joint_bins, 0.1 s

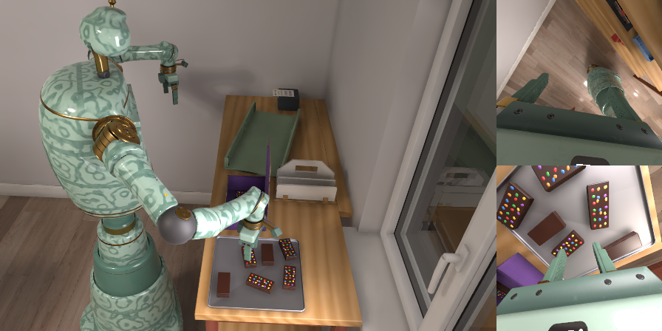R joints 56 70 -73 102 100 -89 97, 396 -403 88, -1 0 -100, -63 -77 0, 50. L joints -35 77 39 121 121 -118 72, 303 468 219, 0 0 -100, 17 -98 0, 110. Torso joints 437. Base. Camera 46 -1289 1129, 28 76 -59, 95 -32 4

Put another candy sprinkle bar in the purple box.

126 130 130 115 130 132 117 116 128 128 128 128 128 128 128 255 128 128 128 128
